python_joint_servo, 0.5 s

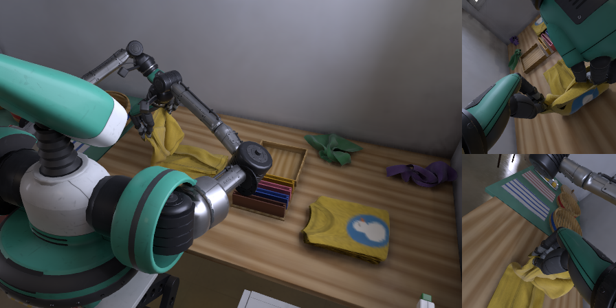R joints 79 17 -62 96 85 -78 -18, 433 101 1005, -1 -1 -100, -1 100 -1, 0, tips 14 39 124, 22 53 126, 2 50 125, -12 47 122, -27 49 109. L joints 83 29 -56 68 98 -88 -54, 578 98 1007, -1 0 -100, 0 100 0, 0, tips 16 -39 125, 22 -50 126, 5 -50 125, -12 -47 122, -27 -49 109. Torso joints 238. Base. Camera -298 -504 1680, 70 30 -65, 37 -93 -3
right.servo_j([1.382, 0.296, -1.081, 1.675, 1.486, -1.370, -0.310])
right.gripper.move(0.000)
right.move_thumb(0.014, 0.039, 0.124)
right.move_index(0.022, 0.053, 0.126)
right.move_middle(0.002, 0.050, 0.125)
right.move_ring(-0.012, 0.047, 0.122)
right.move_little(-0.027, 0.049, 0.109)
left.servo_j([1.454, 0.505, -0.978, 1.182, 1.714, -1.543, -0.939])
left.gripper.move(0.000)
left.move_thumb(0.016, -0.039, 0.125)
left.move_index(0.022, -0.050, 0.126)
left.move_middle(0.005, -0.050, 0.125)
left.move_ring(-0.012, -0.047, 0.122)
left.move_little(-0.027, -0.049, 0.109)
torso.move(0.238)
base.move(0.000, 0.000, 0.000)

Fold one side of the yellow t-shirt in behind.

right.servo_j([1.367, 0.371, -1.075, 1.731, 1.513, -1.367, -0.327])
right.move_thumb(0.020, 0.073, 0.106)
right.move_index(0.019, 0.030, 0.115)
right.move_middle(0.005, 0.041, 0.120)
right.move_little(-0.028, 0.049, 0.109)
left.servo_j([1.450, 0.465, -0.990, 1.184, 1.694, -1.517, -0.909])
left.move_thumb(0.020, -0.076, 0.106)
left.move_index(0.018, -0.029, 0.116)
left.move_middle(0.004, -0.041, 0.120)
